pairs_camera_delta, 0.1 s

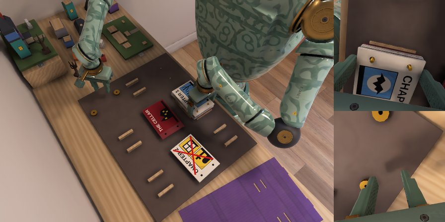R -263 -91 944, -1 51 86, -98 -17 10, 38. L 135 -23 912, 0 51 86, -81 51 -30, 99. Base. Camera 823, 0 -51 -86

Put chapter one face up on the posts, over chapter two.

R: position x=+0 y=+0 z=+0 | L: position x=+0 y=+3 z=+5 rotation rx=-0.1 ry=-0.1 rz=+0.1 grip=-5 | base forward=+0 left=+0 turn_left=+0.0
